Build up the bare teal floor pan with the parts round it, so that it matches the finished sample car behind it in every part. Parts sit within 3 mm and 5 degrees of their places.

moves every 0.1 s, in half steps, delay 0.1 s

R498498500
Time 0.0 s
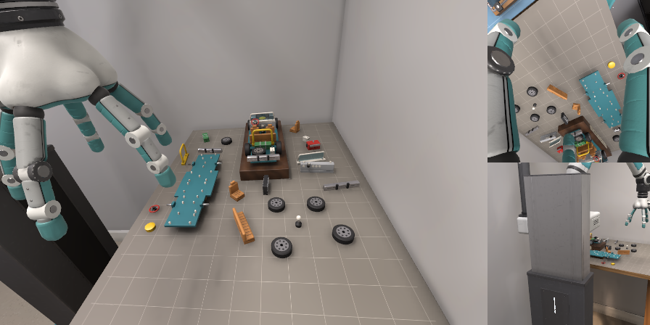C533 R451535305500600500500500600158t500410647i585472647m553573647r447573647l415472647e390405350

Ri502499499l498499499
Ri510497495l490497495
Ri519494489l481494489
Ri518494489l482494489
Ri516495489l484495489
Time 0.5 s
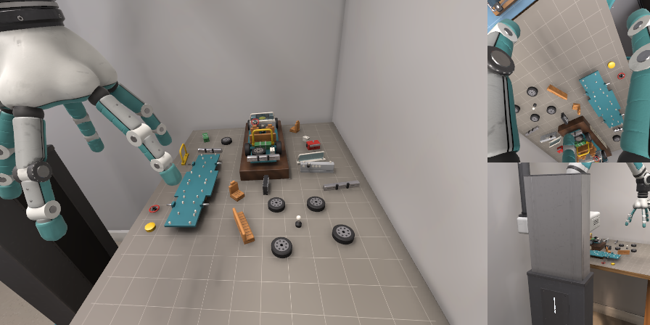C533 R451535305500600500500500600158t500410647i598468640m553573647r447573647l402468640e390405350

Ri512496491l488496491
hold
hold
R497500503
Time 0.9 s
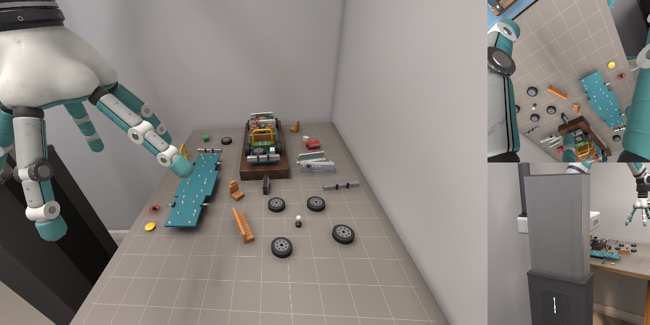C533 R451535305500600500500500600158t500410647i612463630m553573647r447573647l388463630e390405350

R495502519500502500500
R493502539500504500500t500502500m499499500r501499500
R490504561500512500500t500505500m497496500r503496500
R487510581500522500500t500508500m495493500r505493500
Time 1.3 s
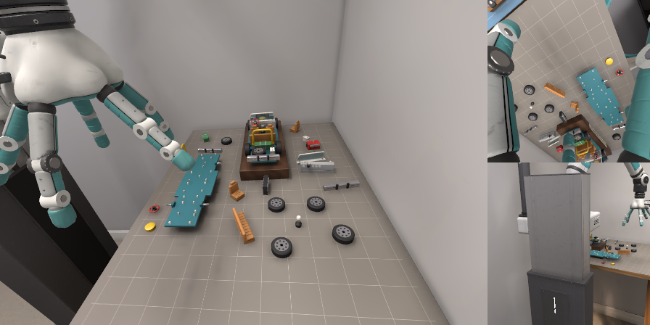C533 R450536311499600500503500600158t500411647i613463629m552572647r448572647l387463629e389404352

R485512597500532500500t500510500m494492500r506492500
R485514607500536498500t500510500m494492500r506492500
R483516613500538498500t500508500m494492500r506492500
R483518613502538500500t500506500m494491500r506491500
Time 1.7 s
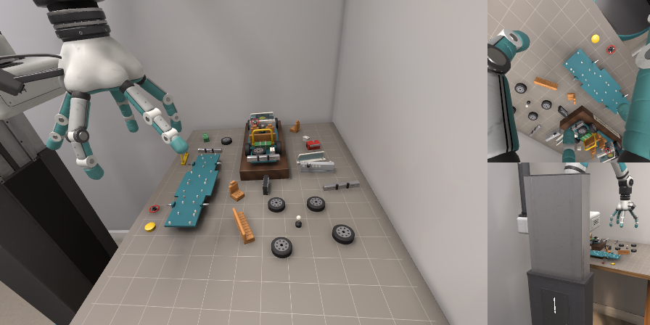C533 R447539332500600499527501596137t500424647i613463629m545562647r455562647l387463629e386401360

R484520611502536500500t500505500m494491500r506491500
R484520611502534500500t500506500m494491500r506491500
R484522611502534499500t500507500m494491500r506491500
R484522611502532499500t500507500m493491500r507491500
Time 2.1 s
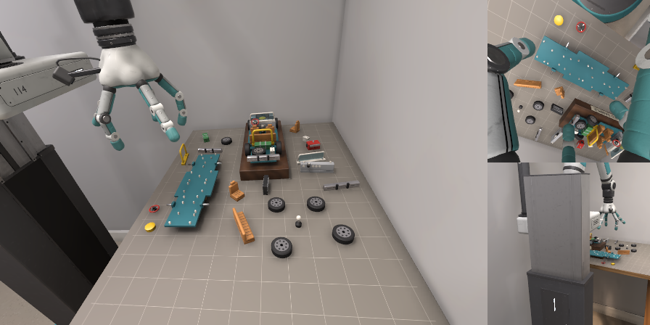C533 R444543357500600499552501585115t500431647i613463629m538552647r462552647l387463629e384399369

R484524609502530500500t500508500m493491500r507491500
R484526609502530500500t500508500m493491500r507491500
R484528609502530500500t500508500m493491500r507491500
R486530610502530499500t500508500m493490500r507490500
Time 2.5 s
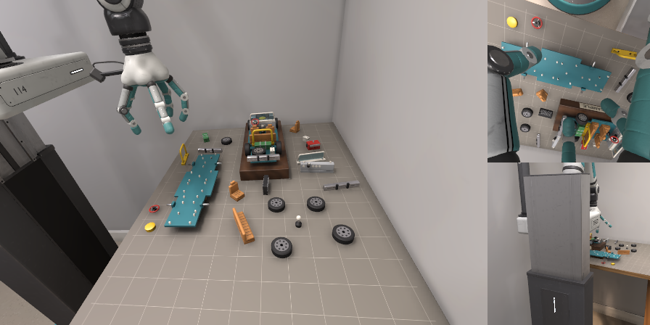C533 R441549381500600499571501571091t500441647i613463629m530541647r470541647l387463629e387400376

R487532608502528499500t500509500m493490500r507490500
R485536607504528501500t500510500m493490500r507490500
R485538605504528501500t500511500m493490500r507490500
R486542603502528499500t500511500m495494500r505494500
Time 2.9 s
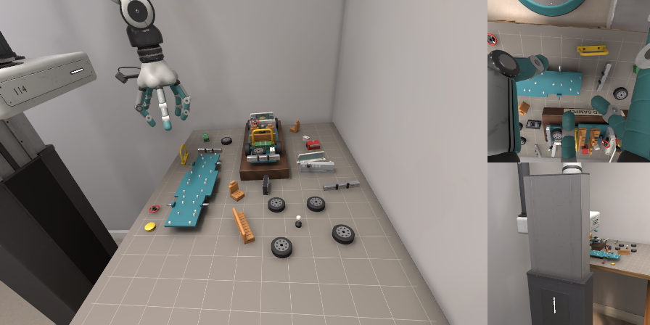C533 R438557405500600499584501554065t500452647i613463629m522530647r478530647l387463629e393403387

R488548604502528499500t500511499m496495499r504495499
R487554600502528500500t500511499m497496499r503496499
R488560592502524500500t500511500
R489566582504518499500t500502499m498497499r502497499
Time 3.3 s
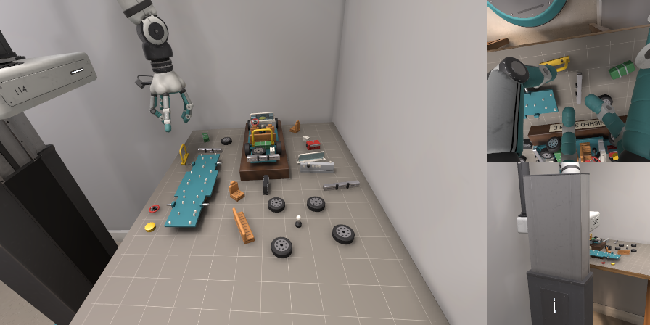C533 R435568427500600498594501535046t500466646i613463629m517524647r483524647l387463629e400411402

R492568560504512499500t500508497i498501502m494492497r506492497l502501502
R495564540t500502500i500501500m500500501r500500501l500500499
R497554520i500500499m501501501r499501501l500500499
R498542508t500497501i501499499m502502501r498502501l499500499
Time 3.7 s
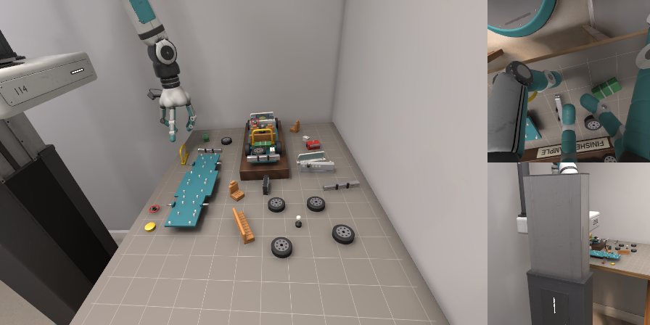C533 R434582439500600499596500528035t500472645i612464630m514520646r486520646l389464630e406422416

R500522500t500501500i501499499m501502500r499502500
Rt500502500m501501500r499501500l499500500
R499498498
hold
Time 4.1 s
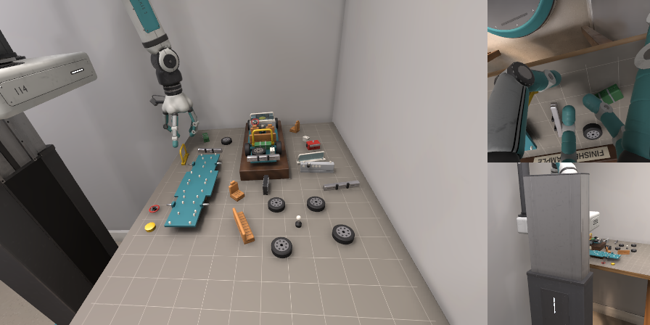C533 R434586440500600500596500528039t500472646i612463630m516522646r484522646l387463629e409427419

Ri502500498
hold
hold
R497496497
Ri503499497
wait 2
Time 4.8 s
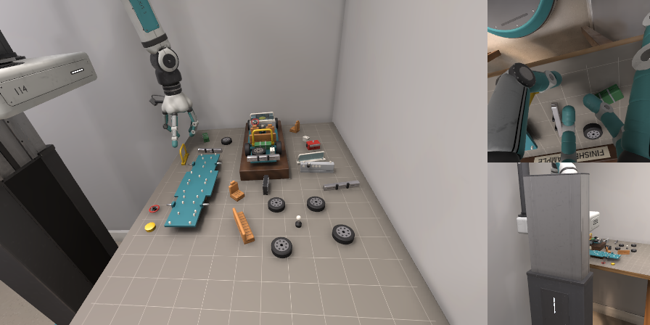C533 R433586440500600500596500528038t500473646i611464631m516522646r484522646l387463629e409427419

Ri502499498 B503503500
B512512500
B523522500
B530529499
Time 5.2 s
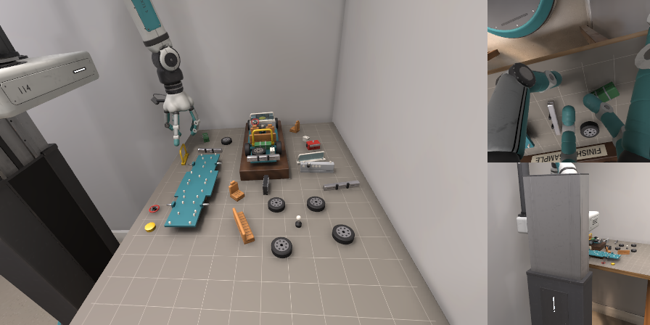C533 R436586442501600501596499528038t500473646i613463629m516522646r484522646l387463629e411427421

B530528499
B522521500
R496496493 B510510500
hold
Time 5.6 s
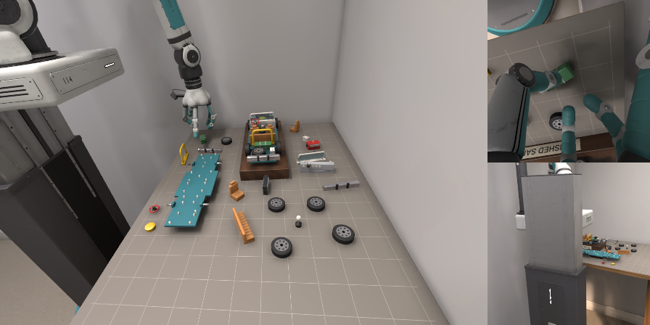C533 R449587454500600500596500528038t500473646i613463629m516522646r484522646l387463629e423427432

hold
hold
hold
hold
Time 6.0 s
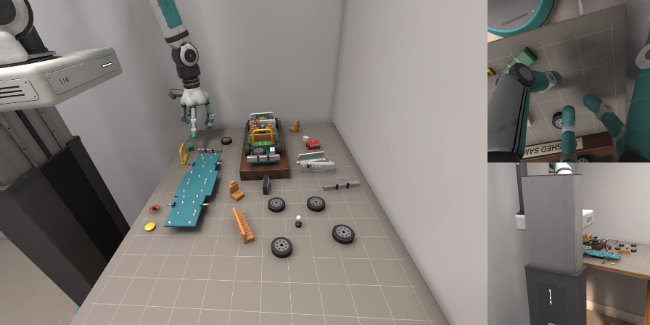C533 R448586453500600500596500528038t500473646i613463629m516522646r484522646l387463629e423427432

hold
hold
R495492495500490500500
R494488492500478500500
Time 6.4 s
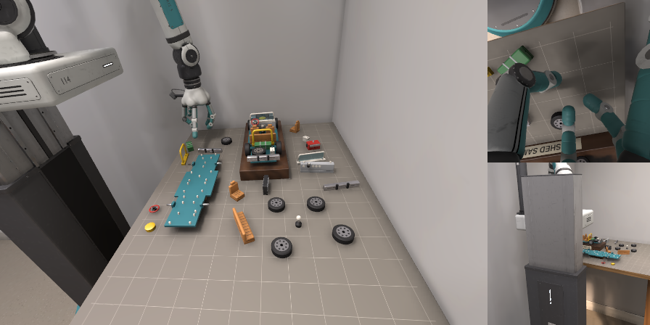C533 R448586453500600500596500529038t500473646i613463629m516522646r484522646l387463629e423427432

R492490490500466500500
R493492488500456500500
R491494487500446500500
R489494487500438498500
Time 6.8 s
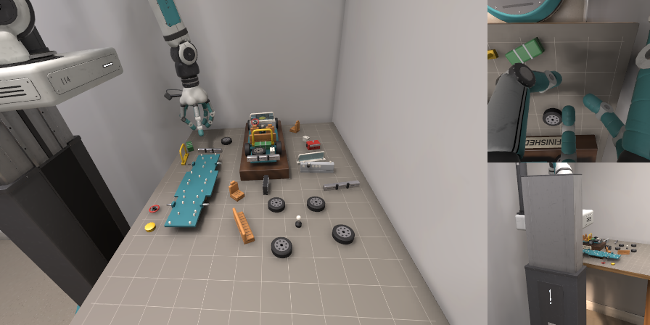C533 R447584451500600500584500555038t500473646i613463629m516522646r484522646l387463629e423425431

R489494487500434498500
R491496486500434500500
R491496487500436500500
R491496487500436500500
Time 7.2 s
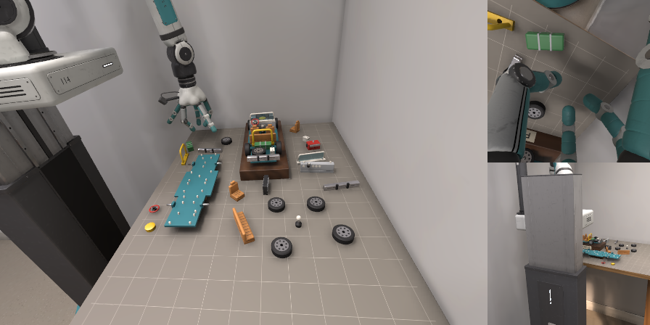C533 R445584449500600500548500588038t500473646i613463629m516522646r484522646l387464629e422424430

R489498487500434500500
R489498487500434500500
R491498487500434500500
R491498486500436498500
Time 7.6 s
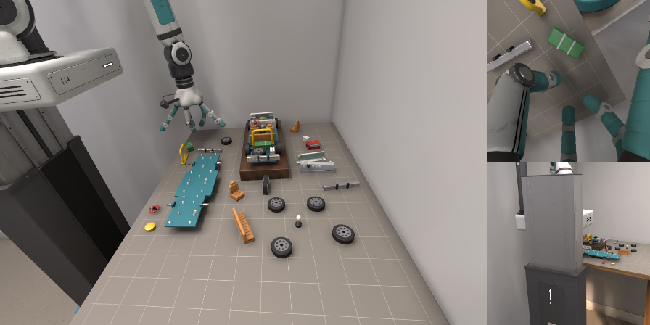C533 R443583446500600501500499600038t500473646i613463629m516522646r484522646l387464629e422423429

R491500486500436498500
R489500487498434500500
R491500487498434500500
R491500487500436500500
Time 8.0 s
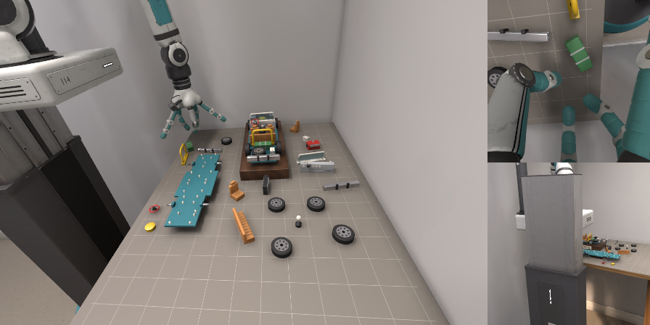C533 R441584444500600500452500588038t500473646i613463629m516522646r484522646l387464629e422422428

R491500487500436500500
R489500485500434500500
R489502485500434500500
R491502487500436500500
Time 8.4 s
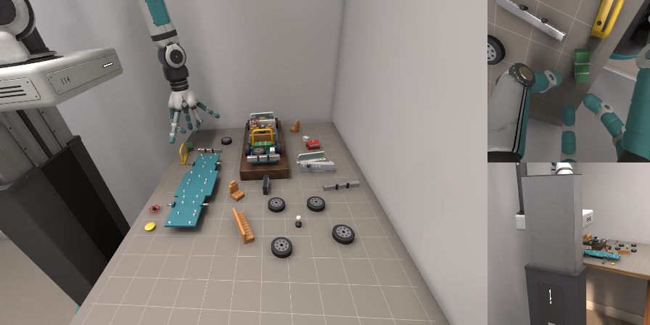C533 R439584441500600500416500555038t500473646i613463629m516522646r484522646l387464629e422422428

R491504487500436500500
R489504487500434500500
R489506487500436500500
R491508487500438500500
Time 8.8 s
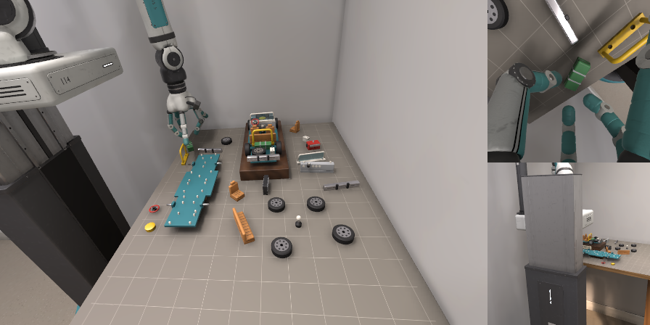C533 R437585439500600500400500509038t500473646i613463629m516522646r484522646l387464629e423423427

R491510487500446500500
R491512487500456498500
R492518490500472498500
R496524493500484500500
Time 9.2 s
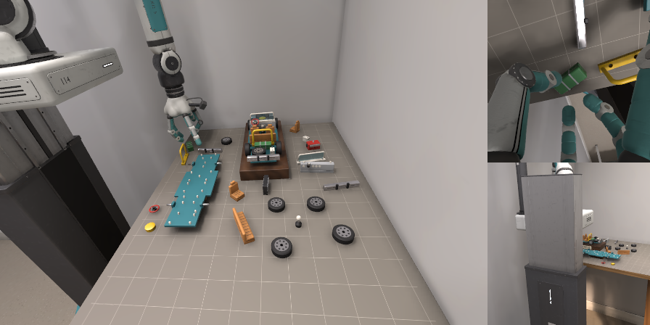C533 R436588437500600500404500471038t500473646i613463629m516522646r484522646l387464629e424424428

R497518495
hold
hold
hold
R498504500
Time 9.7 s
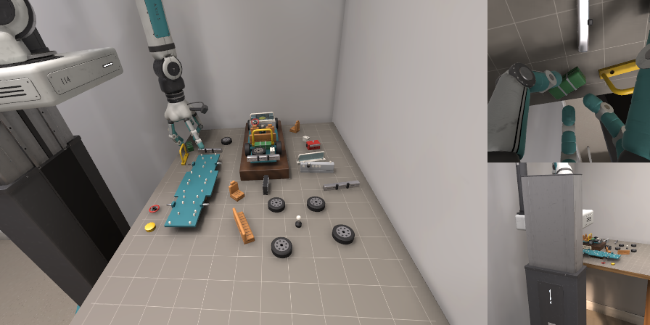C533 R435592436500600500406500467038t500473646i613463629m516522646r484522646l387464629e427428429

R496512501500502500500
R496516501
R496516499
R498516500
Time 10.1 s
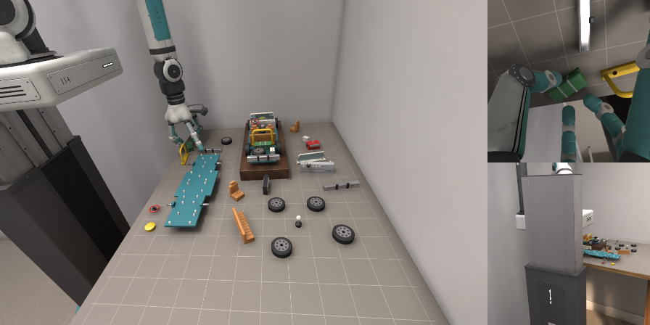C533 R435594436500600500405500468038t500473646i613463629m516522646r484522646l387464629e428430431

R499516498t500501500m499499500r501499500
Rt500504500m497496500r503496500
hold
R498498500t500504500m497496500r503496500
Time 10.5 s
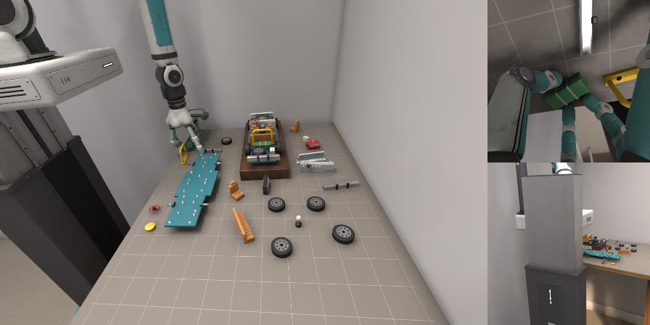C533 R435597436500600500405500468036t500474646i613463629m515521646r485521646l387464629e430433432

Rt500504500m497496500r503496500
Rt500504500
Rt500501500i499500500m499499500r501499500
Rt500503498i497501502m498497498r502497498l502501502
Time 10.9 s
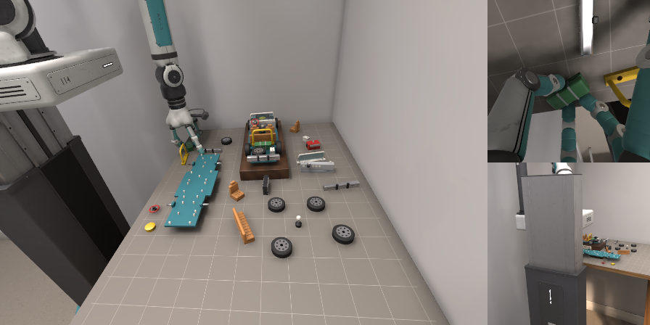C533 R435597436500600500405500468025t500479646i613463629m512516647r488516647l387464629e430433432

Ri496501504l504501504
Rt500503499i496501504l506502505
R499496498i498501502
R499484498m499498500r501498500l503501503
